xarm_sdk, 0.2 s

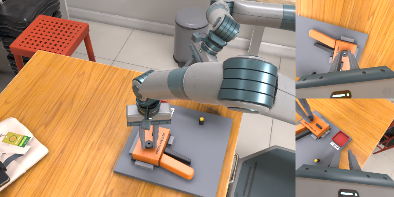R 543 107 104, 45 33 -83, 59 -81 0, 28. L 556 373 72, 0 0 -100, 90 44 1, 25. Camera 283 1009 1006, 27 -63 -72, -93 -38 -2
right.set_servo_cartesian([542.6, 106.9, 104.4, 179.9, -34.1, 36.1])
right.set_gripper_position(183)
left.set_servo_cartesian([555.7, 372.5, 72.4, 179.7, 0.0, 116.1])
left.set_gripper_position(167)

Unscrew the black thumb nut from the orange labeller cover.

right.set_servo_cartesian([542.5, 107.2, 104.2, 179.9, -34.1, 36.1])
left.set_servo_cartesian([555.7, 373.3, 72.1, 179.8, 0.0, 120.6])
left.set_gripper_position(107)
